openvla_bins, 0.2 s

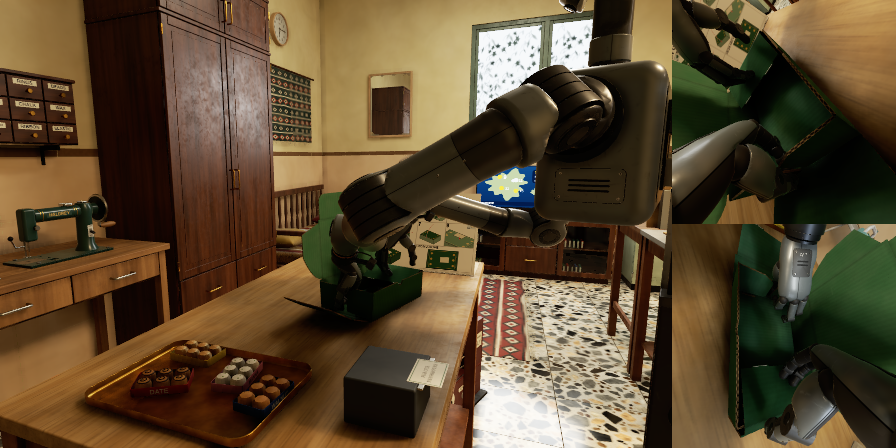R 187 120 1232, 31 87 38, -94 34 -1, 56, tips 17 12 123, 27 85 125, 6 85 124, -16 84 121. L 8 205 1109, -39 91 14, -44 -5 -90, 21, tips 21 -36 124, 24 -48 115, 6 -99 125, -16 -81 121. Camera 400, -1 -99 -15

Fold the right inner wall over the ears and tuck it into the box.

122 128 138 113 90 123 139 128 122 128 128 130 128 128 127 128 128 128 128 128 128 128 128 128 128 17 128 128 128 128 128 128 128 128 128 128 128 128
